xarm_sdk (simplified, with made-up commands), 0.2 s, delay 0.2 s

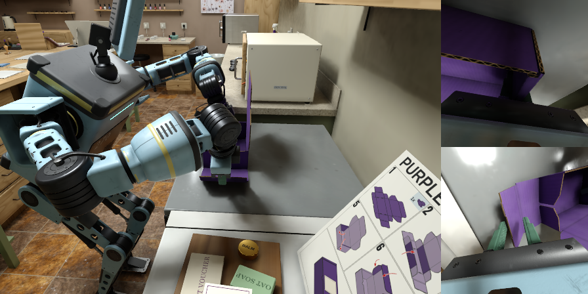R 579 -219 67, -4 44 -90, -11 89 44, 36. L 557 125 20, 38 5 -92, -10 99 1, 9. Base. Camera 680 -840 491, -15 87 -48, 99 17 0
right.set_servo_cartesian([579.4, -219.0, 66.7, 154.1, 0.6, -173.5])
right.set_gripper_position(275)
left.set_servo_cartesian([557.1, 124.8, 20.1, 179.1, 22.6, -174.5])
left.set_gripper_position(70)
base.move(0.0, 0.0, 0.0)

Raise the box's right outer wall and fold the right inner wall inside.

right.set_servo_cartesian([579.1, -205.6, 59.2, 154.1, 0.5, -173.5])
left.set_servo_cartesian([557.8, 125.3, 7.2, 177.9, 21.9, -174.8])
left.set_gripper_position(57)
base.move(0.0, 0.1, 0.0)
